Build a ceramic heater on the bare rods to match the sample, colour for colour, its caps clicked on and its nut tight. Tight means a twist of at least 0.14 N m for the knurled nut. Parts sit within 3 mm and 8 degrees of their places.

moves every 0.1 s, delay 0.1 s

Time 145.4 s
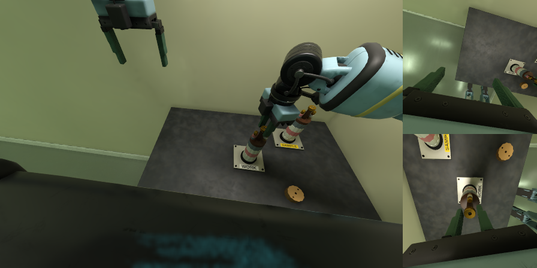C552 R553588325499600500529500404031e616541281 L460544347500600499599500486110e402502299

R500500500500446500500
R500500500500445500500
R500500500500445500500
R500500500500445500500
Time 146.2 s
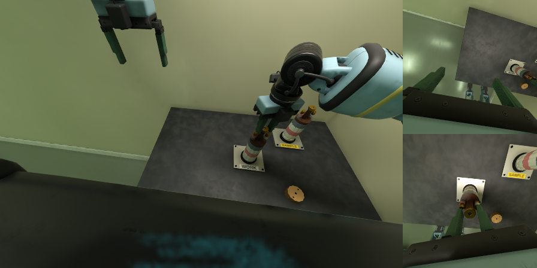C552 R553588325499600500593501536031e616542281 L460544347500600499599500486110e402502299

R500500500500445500500
R500500500500445500500
R500500500500445500500e500499500
R500500500500446500500
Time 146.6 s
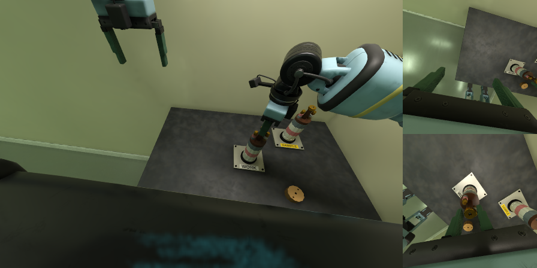C552 R553588325500600500536500593031e616543281 L460544347500600499599500486110e402502298

R500500500500446500500
R500500500500445500500
R500500500500445500500
R500500500500445500500
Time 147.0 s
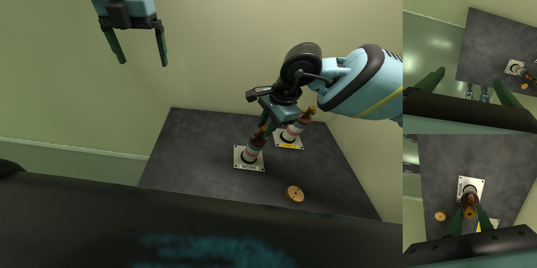C552 R553588325500600500466500594031e616543281 L460544347500600499599500486110e402502298

R500500500500445500500e500498499
R500500500500445500500
R500500500500445500500
R500501500499446500500
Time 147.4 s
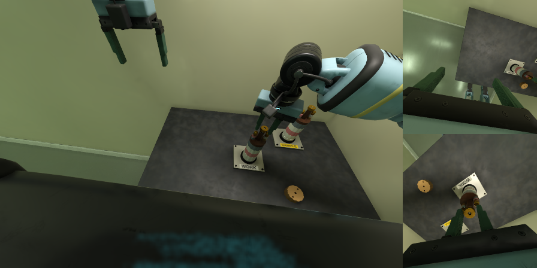C552 R553588325499600501404499529031e616544281 L460544347500600499599500486110e402502299

R500500500500446500500
R500500500500445500500
R500500500500445500500
R500500500500450500500e501498500
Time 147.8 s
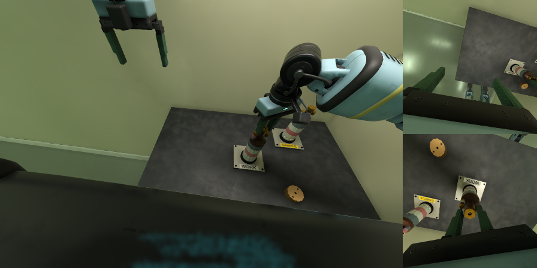C552 R553588325499600500409500459031e616545281 L460544347500600499599500486110e402502299

R500500500500469500500
R500500500500492500469
R500499500500521500500
R500500500500544500500
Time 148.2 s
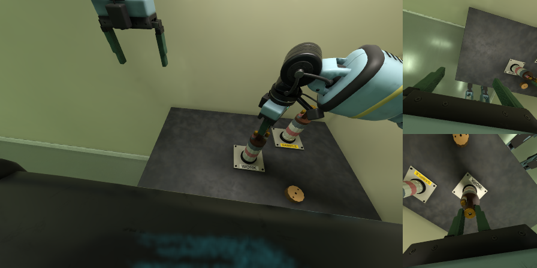C552 R553588325499600500421500438024e616544281 L460544347500600499599500486110e402502298

R500500500500553500500
R500500500500554500500
R500500500500555500500e500497500
R500500500500555500500
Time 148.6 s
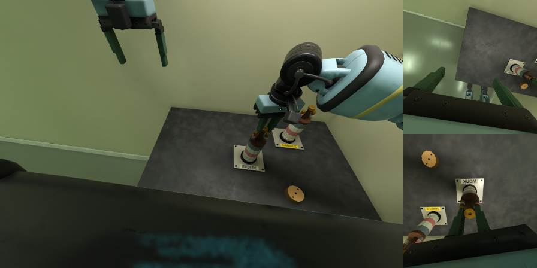C552 R553588325499600500401499514023e616544281 L460544347500600499599500486110e402502299

R500500500500555500500
R500500500500555500500
R500500500500554500500
R500500500500555500500e500497500
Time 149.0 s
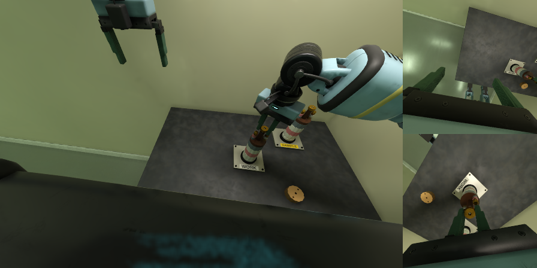C552 R553588325499600500443499582023e616544281 L460544347500600499599500486110e402502299

R499500500500555500500
R499500500500555500500
R499500500500555500500
R499500500500555500500
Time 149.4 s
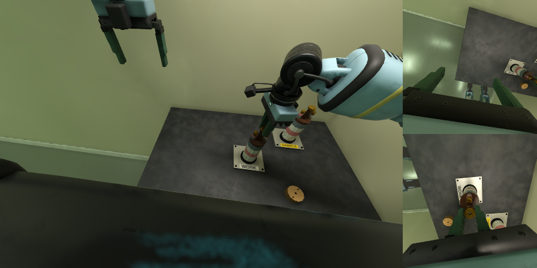C552 R553588325500600500522500598023e616543281 L460544347500600499599500486110e402502299

R499500500500554500500e500497500
R499500500500554500500
R499500500500555500500
R499500500500555500500
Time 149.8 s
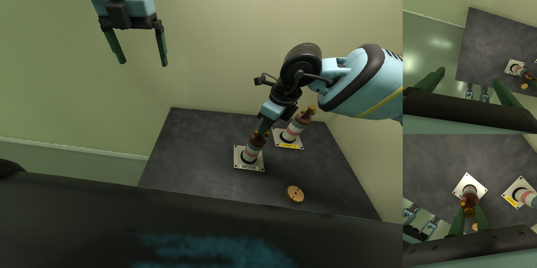C552 R553588324500600500586500551023e616542281 L460544347500600499599500486110e402502299

R500500501500555500500
R500500501500555500500e500496500
R500500501500555500500
R500500501500555500500
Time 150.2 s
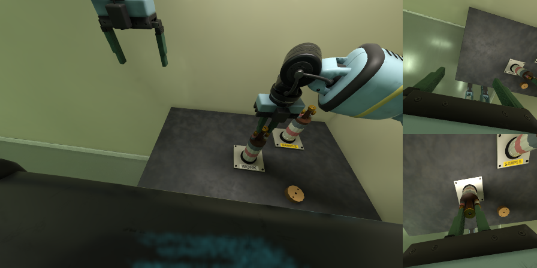C552 R553588325500600500596500472023e616542281 L460544347500600499599500486110e402502299

R500500501500555500500
R500500501500555500500
R500500501500554500500
R500500500500554500500e501496499
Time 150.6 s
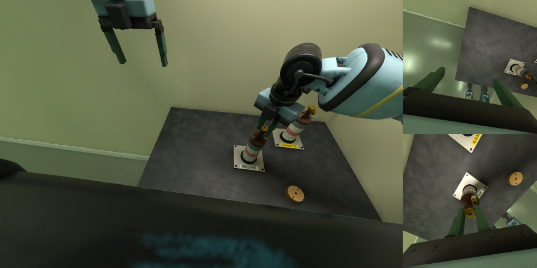C552 R553588324499600500544500410023e616542281 L460544347500600499599500486110e402502299

R500500500500555500500
R500500500500551500500
R500500500500532500500
R500500500500512500500
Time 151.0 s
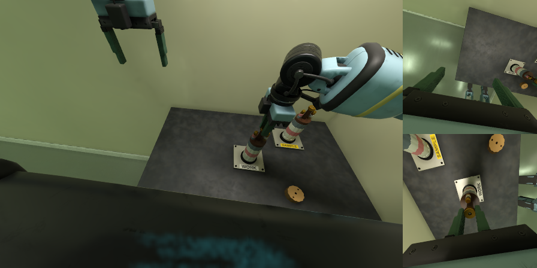C552 R553588324499600500478500402023e616541281 L460544347500600499599500486110e402502298

hold
hold
R500500500500477500510
R500500500500454500507
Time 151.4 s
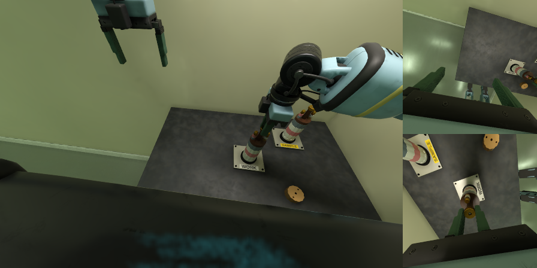C552 R553588324499600500489500401024e616541281 L460544347500600499599500486110e402502299

R500500500500446500500
R500500500500446500500e500499500
R500500500500445500500
R500499500500445500500
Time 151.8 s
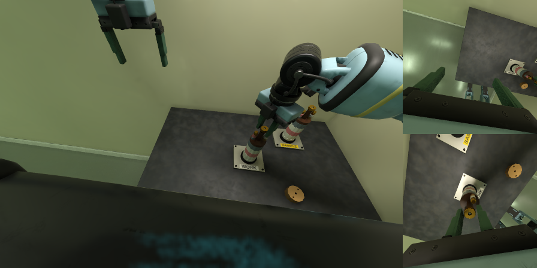C552 R553588324500600500565500424030e616541281 L460544347500600499599500486110e402502298

R500500500500445501500
R500500501500445501500
R500500500500446500500
R500500500501446500500e500498500
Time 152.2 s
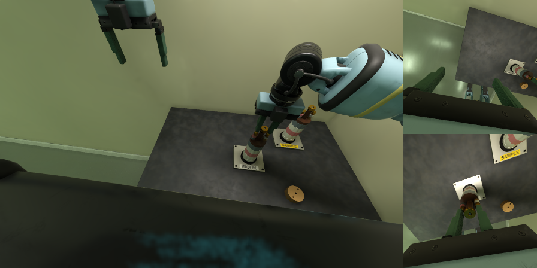C552 R553588325499600500600501496030e616543281 L460544347500600499599500486110e402502298

R500500500500445500500
R500500500500445500500
R500500500500445500500
R500500500500446500500
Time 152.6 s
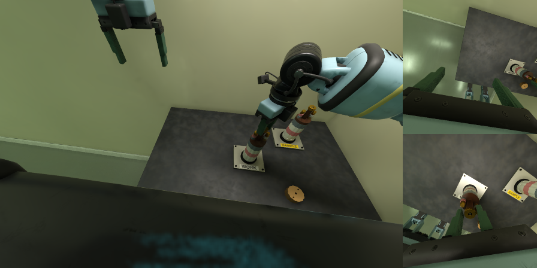C552 R553588325500600500571500571030e616543281 L460544347500600499599500486110e402502298

R500500500500445500500
R500500500500446501500e501499499
R500500500500446501500
R500500500500445500500
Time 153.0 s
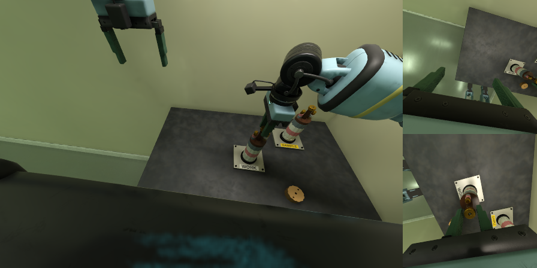C552 R553588325499600500496500600030e616543281 L460544347500600499599500486110e402502298

R500501500500445500500
R500500500500446500500
R500500500500445500500
R500500500500445500500e500498500
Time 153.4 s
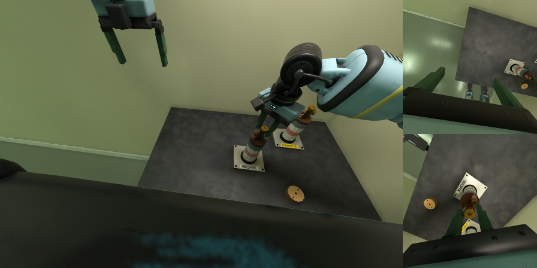C552 R553588325499600500424499565030e616544281 L460544347500600499599500486110e402502298

R500500500500446500500
R500499500500446500500
R500500500500445500500
R500500500500445500500
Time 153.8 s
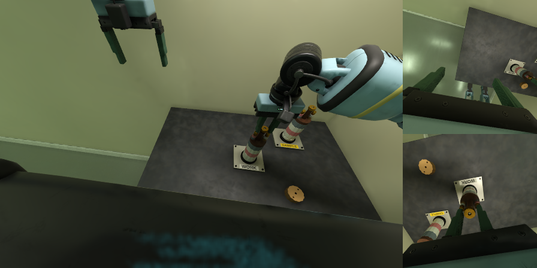C552 R553588325499600500401499488030e616544281 L460544347500600499599500486110e402502298

R500500500500446500500
R500500500500449500500e501498499
R500500500500468500500
R500500500500493500469
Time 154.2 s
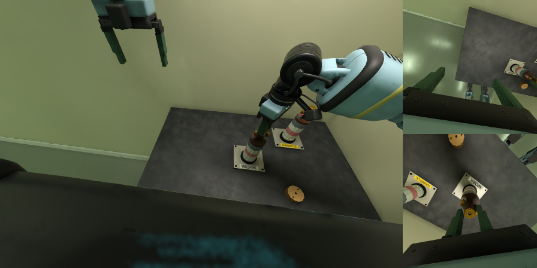C552 R553588325499600500430500429030e616544281 L460544347500600499599500486110e402502299

R500501500500521500500
R500500500500543500500
R500500500500553500500
R500500500500555500500
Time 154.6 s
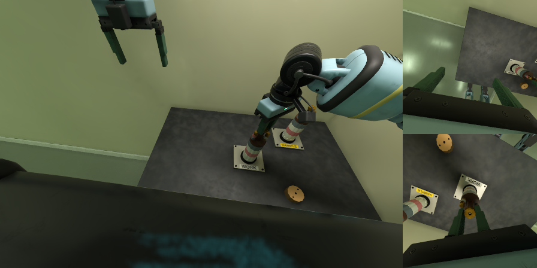C552 R553588325499600500404499473023e616544281 L460544347500600499599500486110e402502299

R500500500500555500500
R500500500500555500500e500497500
R500500500500555500500
R500500500500554500500
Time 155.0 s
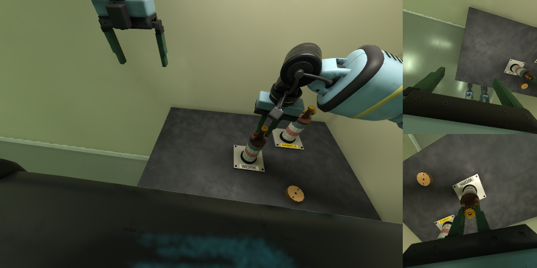C552 R553588325499600500415499552023e616544281 L460544347500600499599500486110e402502299

R500500500500555500500
R500500500500555500500
R499500500500555500500e500496500
R499500500500555500500
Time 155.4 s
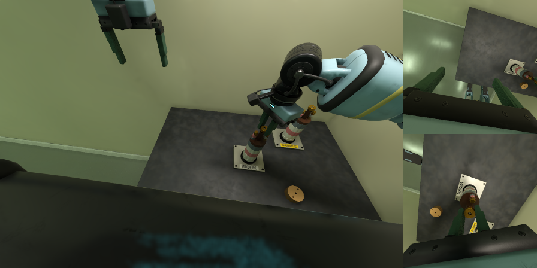C552 R553588325499600500481499598023e616543281 L460544347500600499599500486110e402502299

R499500500500555500500
R499500500500555500500
R499500500500554500500
R499500500500555500500
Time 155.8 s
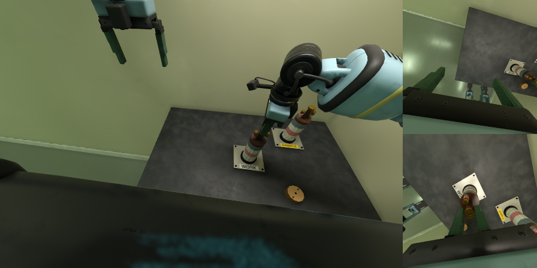C552 R553588325500600500559500581023e616543281 L460544347500600499599500486110e402502299

R499500500500554500500e500497500
R500500500500555500500
R500500500500554500500
R500500501500554500500
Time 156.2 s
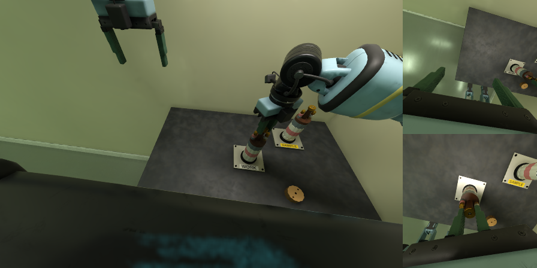C552 R553588324500600500598500522023e616542281 L460544347500600499599500486110e402502299

R500500501500555500500
R500500501500555500500e500496500
R500500501500555500500
R500500500500555500500
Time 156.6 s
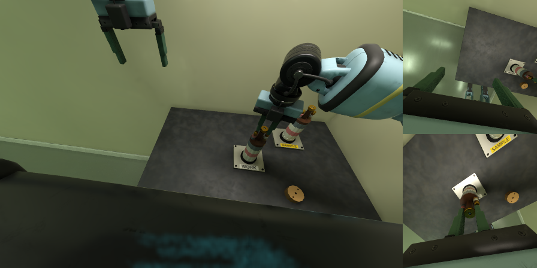C552 R553588325500600500577500436023e616542281 L460544347500600499599500486110e402502299

R500500500500555500500
R500500500500554500500
R500500500500555500500e501497499
R500500500500551500500
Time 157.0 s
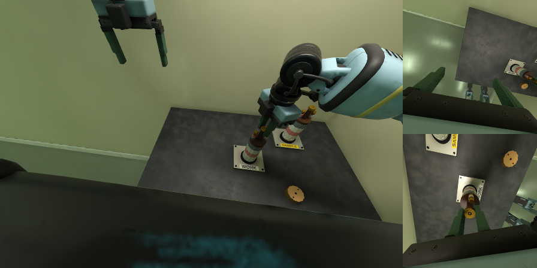C552 R553588324500600500504500400023e616541281 L460544347500600499599500486110e402502298

R500500500500532500500
hold
hold
hold
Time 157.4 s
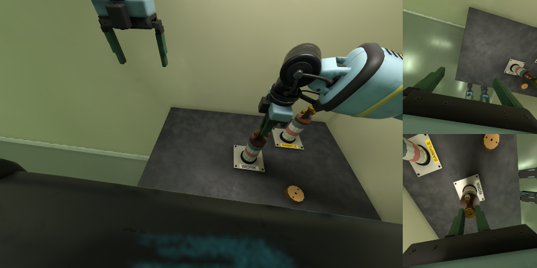C552 R553588325499600500476500403023e616541281 L460544347500600499599500486110e402502299

R500500500500477500510
R500500500500454500508
R500500500500446500500
R500500500500446500500
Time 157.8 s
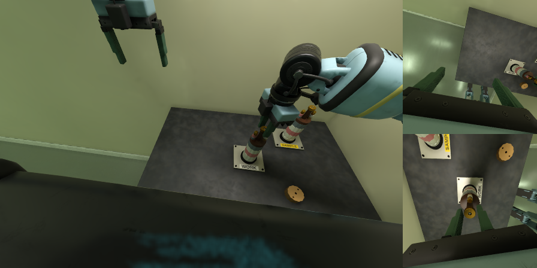C552 R553588325500600500530500405031e616542281 L460544347500600499599500486110e402502299

R500500500500446501500e501499499
R500500500500446501500
R500500501501445500500
R500500500500445500500
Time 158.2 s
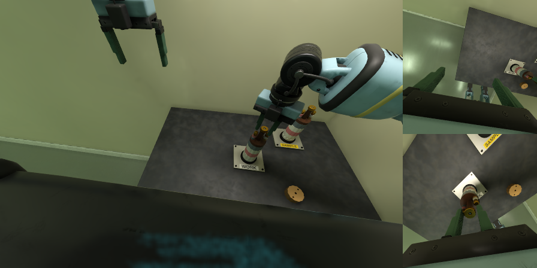C552 R553589325499600500590501457031e616542281 L460544347500600499599500486110e402502299

R500500500500445500500
R500500500500446500500
R500500500500446500500e500499500
R500500500500446500500
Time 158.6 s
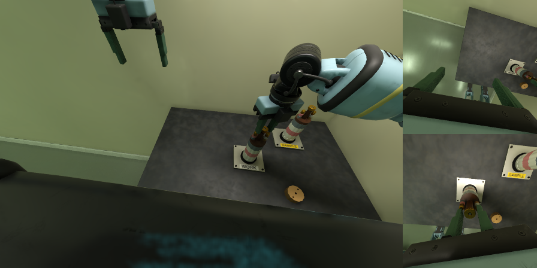C552 R553588325499600500593501537031e616543281 L460544347500600499599500486110e402502299

R500500500500446500500
R500501500500445500500
R500500500500445501500
R500500500500445501500e501499499
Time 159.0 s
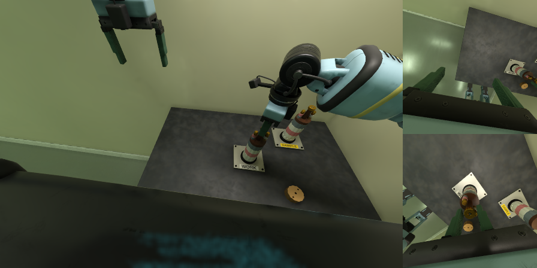C552 R553589325499600500537500593031e616544281 L460544347500600499599500486110e402502299

R500500500500446500500
R500499500500446500500
R500500500500445500500
R500500500500445500500
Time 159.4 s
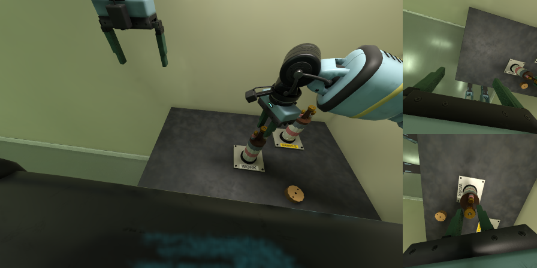C552 R553589325499600500457500590031e616544281 L460544347500600499599500486110e402502299

R500500500500445500500
R500500500500446500500e501498500
R500500500500445500500
R500500500500445500500
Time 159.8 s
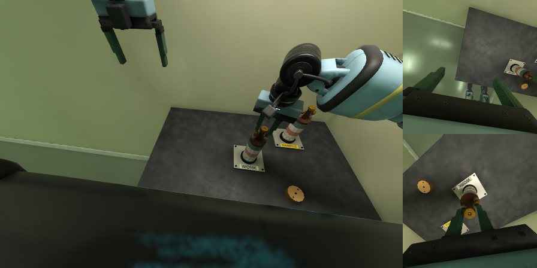C552 R553588324500600500404500529031e616543281 L460544347500600499599500486110e402502298

R500500500500446500500
R500500500500446500500
R500500500500446500500
R500500500500448500500
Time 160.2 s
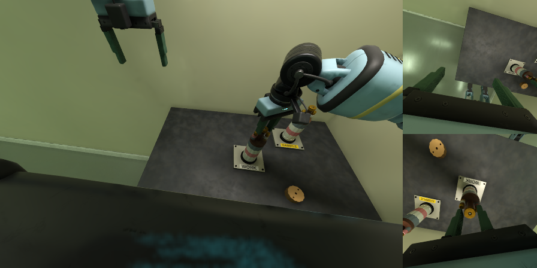C552 R553588324500600500413500451031e616544281 L460544347500600499599500486110e402502298

R500500500500468500500e500498499
R500500500500493500469
R500500500500521500500
R500502500500542500500
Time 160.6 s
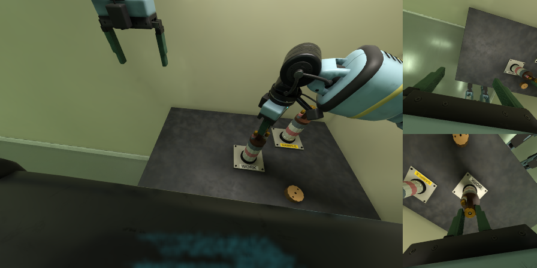C552 R553588325499600501422500438023e616544281 L460544347500600499599500486110e402502299

R500502500500551500500
R500502500500553500500
R500502500500554500500e501498500
R500502500500555500500
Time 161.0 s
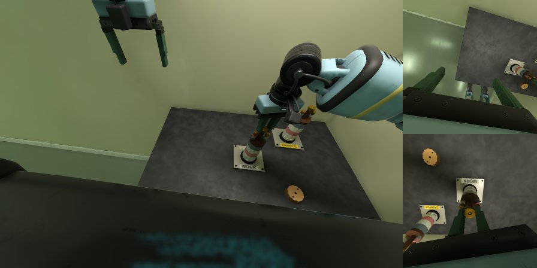C552 R553588325500600501401499510023e616544281 L460544347500600499599500486110e402502299

R500502500500554500500
R500502500500553500500
R500502500500554500500
R499502500500554500500e500498500
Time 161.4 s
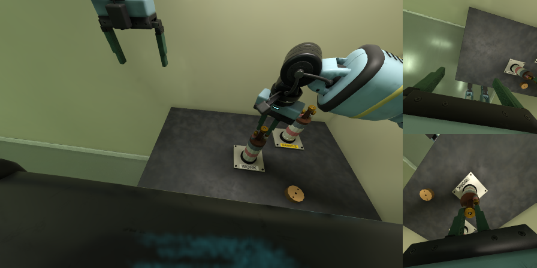C552 R553588325500600500438499578023e616544281 L460544347500600499599500486110e402502299

R499502500500554500500
R499502500500554501500
R499502500500554500500
R499502500500554500500
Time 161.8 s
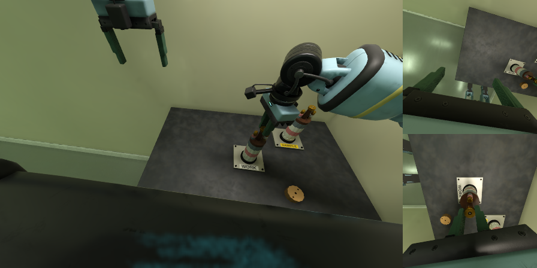C552 R553588325500600500513500599023e616543281 L460544347500600499599500486110e402502299

R499502500500553500500e500498500
R499502500500553500500
R499502500500554501500
R499502501500554501500
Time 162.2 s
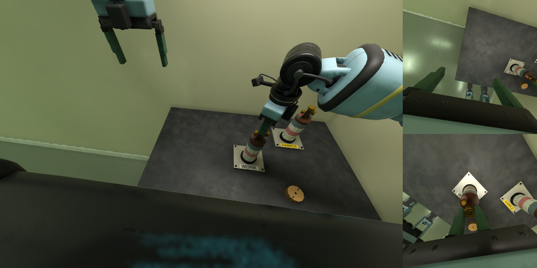C552 R553588325499600500580500560023e616543281 L460544347500600499599500486110e402502299

R499502501500554500500
R499502501500554500500e500497500
R500502501500554500500
R500502501500554500500
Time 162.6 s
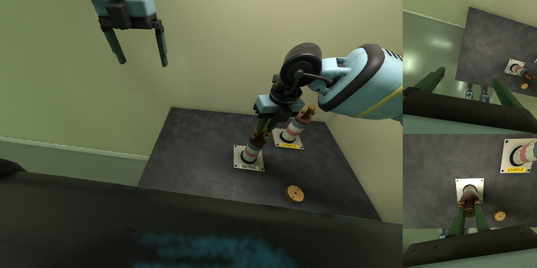C552 R553588325499600500600501496023e616542281 L460544347500600499599500486110e402502299

R500502501500554500500
R500501500500552500500
R499501500500533500500
R499501500500513500500
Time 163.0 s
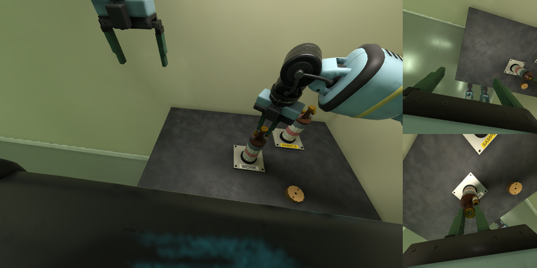C552 R553588325500600500570501428022e616542281 L460544347500600499599500486110e402502299

hold
hold
R500501500500501500514
hold
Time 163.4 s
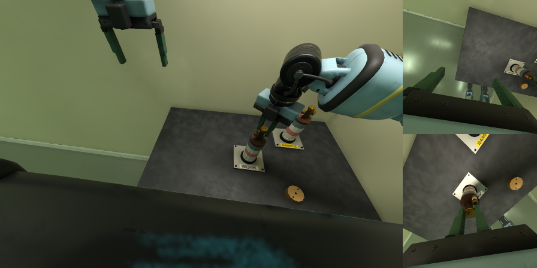C552 R553588325500600501569501427023e616542281 L460544347500600499599500486110e402502299

hold
hold
hold
hold
R500494500
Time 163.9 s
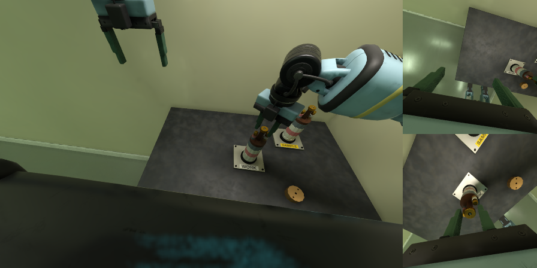C552 R553589324500600501568501427036e616542281 L460544347500600499599500486110e402502299

R501487500
R505480497
R511477493
R523478485e518488481
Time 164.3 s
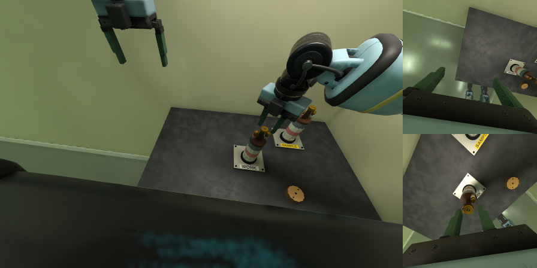C552 R555581323500600501568501427036e618539279 L460544347500600499599500486110e402502298

R534481478e527490471
R541483474
R543484473
R539483476499500500500
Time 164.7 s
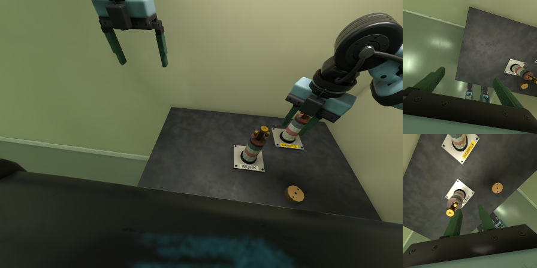C552 R572573313499600501568501427036e630536265 L460544347500600499599500486110e402502299

R533485479
R523490485
R514495491
R507498497
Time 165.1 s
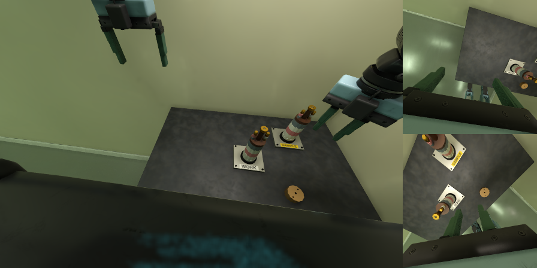C552 R583568306499600500568501427036e636536254 L460544347500600499599500486110e402502299

R502499500
hold
hold
hold
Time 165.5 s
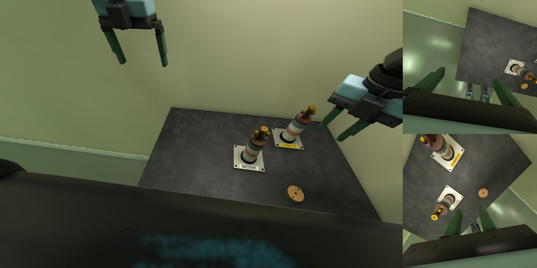C552 R583568306499600500568500427036e636536254 L460544347500600499599500486110e402502299

hold
hold
hold
hold
